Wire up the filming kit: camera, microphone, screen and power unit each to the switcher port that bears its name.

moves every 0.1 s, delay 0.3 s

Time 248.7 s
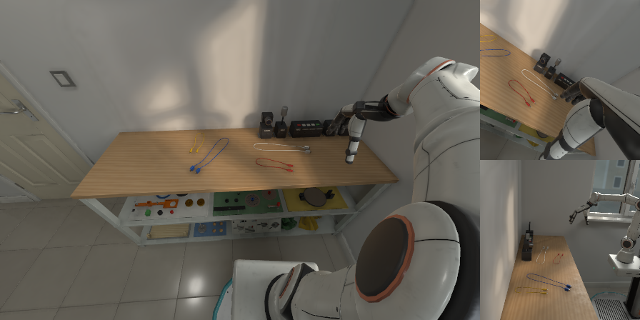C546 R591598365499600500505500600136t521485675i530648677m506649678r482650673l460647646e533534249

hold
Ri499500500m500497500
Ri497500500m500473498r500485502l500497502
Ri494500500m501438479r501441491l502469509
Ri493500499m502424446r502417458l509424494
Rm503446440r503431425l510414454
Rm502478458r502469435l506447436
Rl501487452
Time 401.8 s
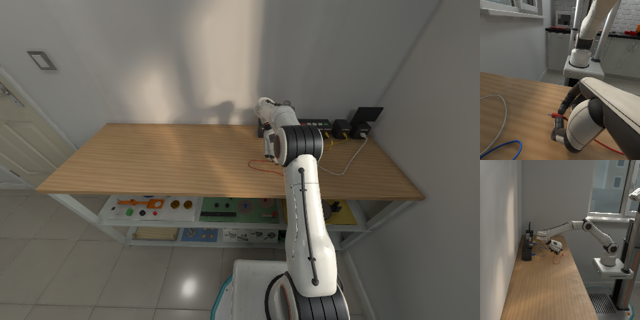C546 R560647389551586495488501401000t525552654i526579656m510563589r486561580l469559572e534568326

R502491524501471499500t501505498i501496498
R502494524501471499500t501506498i501495498
R502497525501471499500t501507497i501494497
R502498526501471499500t501507497i501493497
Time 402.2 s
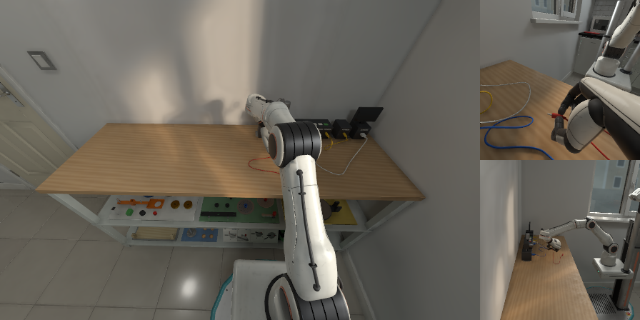C546 R560641399549586515528501404000t525552654i526579656m510563589r486561580l469559572e530563322

R503499526501471499500t501508496i501492496
R504501525501471500500
R504503525502471500500t502509496i502491496r499501499
R504505526502471500500
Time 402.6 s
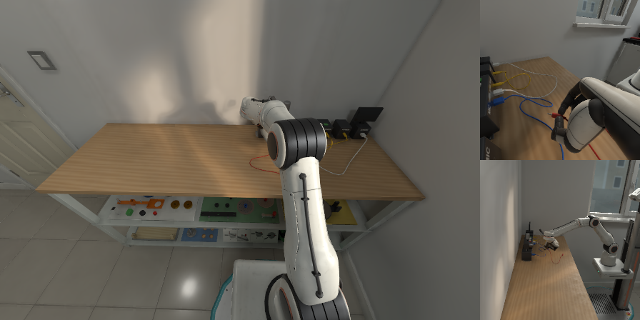C546 R561640412539585534566500424000t525553654i526579656m510563589r486561580l469559572e528558316

R504507525502471500500
R504507522502473500500
R503505520502477500500
R503503520501484500500
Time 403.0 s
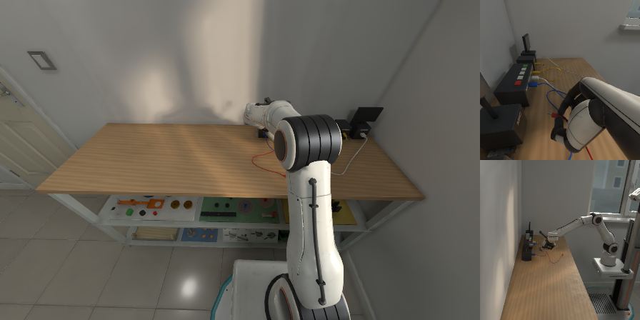C546 R561642425522585548591500459000t526553654i527578656m510564589r485561579l469559572e530552309

R503502519501490500500
R502501513501495500500
R502500505
Rt501508497i501493497
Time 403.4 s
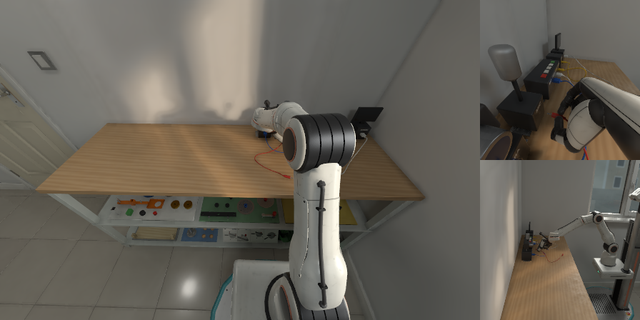C546 R562645435507584553599500488000t526553654i527578656m510564589r485561579l469559572e533550307

Rt500505498i500496498m500501499
Rt500504498i500497498
hold
Rm500500501
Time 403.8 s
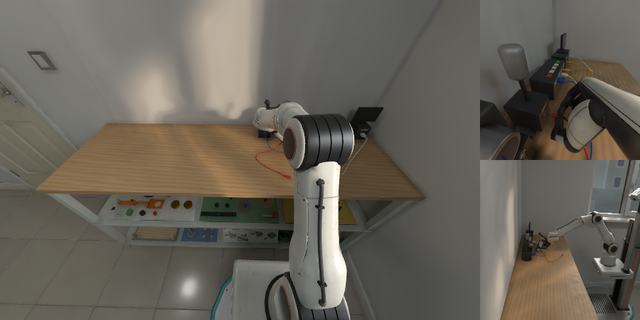C546 R562645437505584554600500490000t526553655i527579656m510564589r485561579l469559572e534551308

hold
hold
R501499500499498501500
R502499501498497501500
R503499502498498501500i501495498
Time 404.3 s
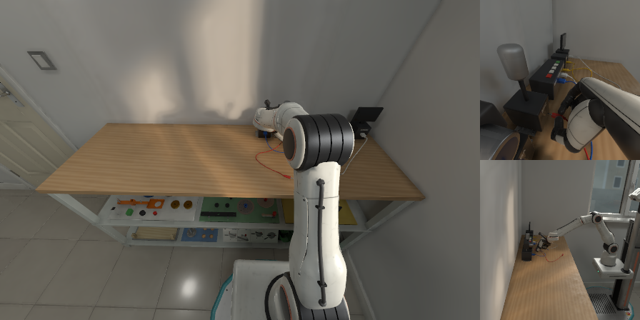C546 R562645437505584554600500490000t526552654i526579656m510564589r485561579l469559572e534550308

R501499502i501496498
R501499502
R501499503
R501499503
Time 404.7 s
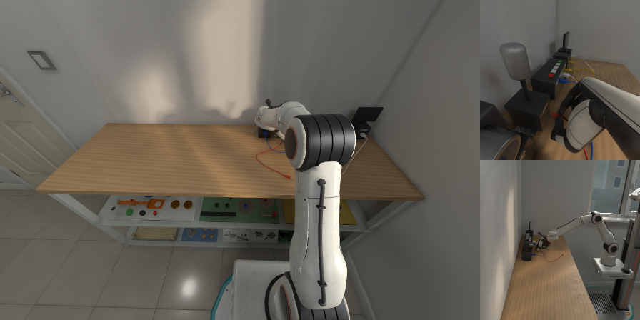C546 R562645438503585552600501493000t526552654i526579656m510564589r485561579l469559572e534551308

R500499503
R500498503
R500498503
Rt502505498i501495498
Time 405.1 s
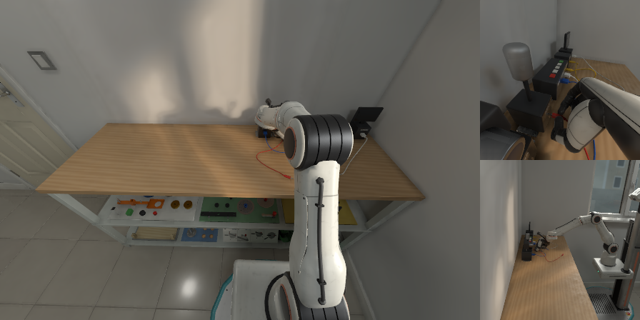C546 R563645440503585552600501493000t525553654i526579656m510564589r485561579l469559572e535551309

Rt502506498i501494498
R501499501t502507497i501493497
Rt502508497i501492496
Rt502509496
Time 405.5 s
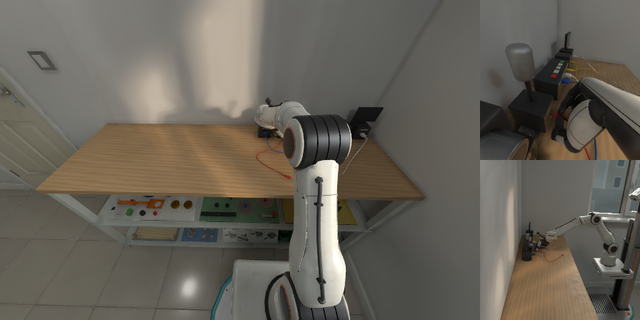C546 R562645440503585552600501493000t525553654i526579656m510564589r485561579l469559572e535552310

R500499500i501491495
Ri502491495
Rt502512495i502489494
R501498501499499500500t504519491i504483490m500499501r500500501l501500501
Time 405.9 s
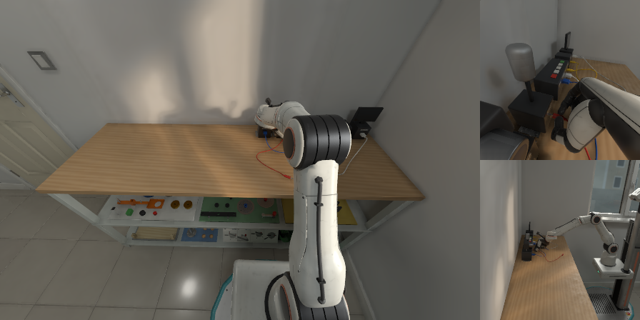C546 R563645441503585552600501493000t525553654i526579657m510564589r485561579l469559572e535552310

R501498503498499500500t504521489i504480488m500499500
R501498504t504522488i504479487r500500499
R500499504r500500499
R500498504m500501499l500500499
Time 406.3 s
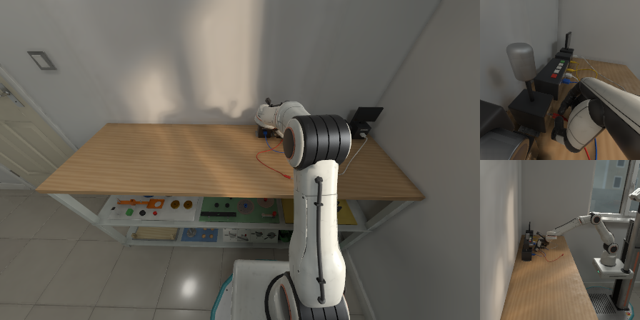C546 R563645441502586551600501494000t525553655i526579657m510564590r485561580l469559573e535552310

R500497505i503478486
R500497506
R499497506
R499497507500500500500
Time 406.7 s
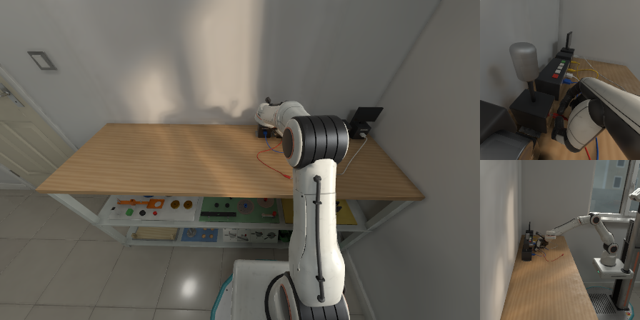C546 R563645442502586550600501494000t524554655i528579657m510564589r486561580l469559572e535553312

R500497508
R500498507
R500497506501500500500
Rt504521488
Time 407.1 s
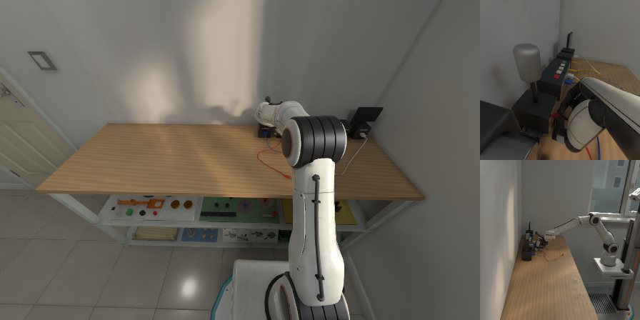C546 R563645444503587550600501493000t524554655i526579657m510564589r486561580l468559572e535554313

hold
R500498503
R500498501
R500498500500499500500
hold
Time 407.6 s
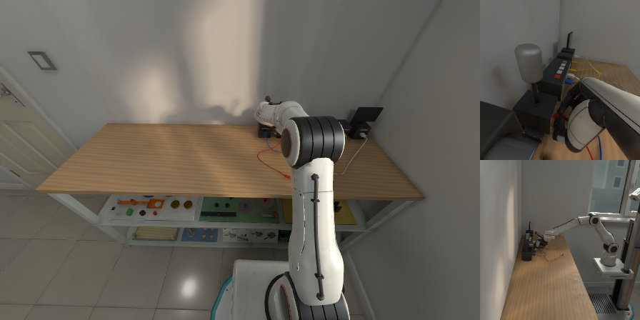C546 R563645444503587550600501493000t522554654i526579657m510564589r486561580l468559572e534555314

hold
Rt503511495i502488494
Rt499500500i500499500
Rt500499500i500501500
